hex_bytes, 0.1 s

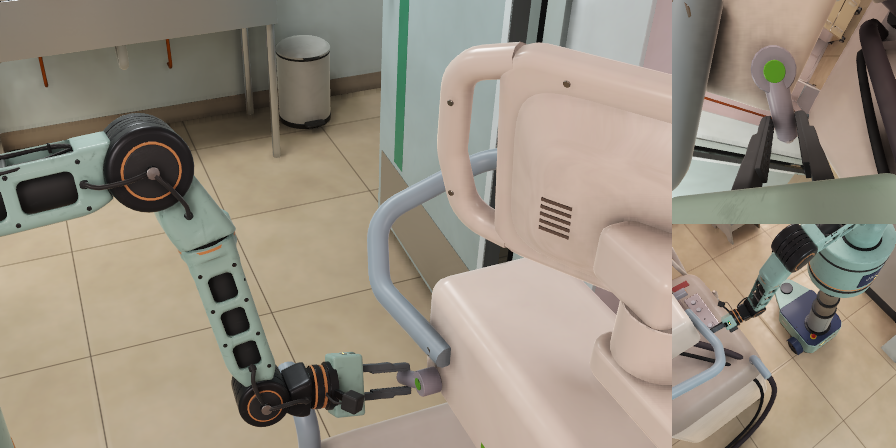R 107 896 899, 96 13 24, 4 80 -60, 23. Camera 1842, 0 57 82, 100 1 0

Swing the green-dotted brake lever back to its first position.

80B800809800800800619
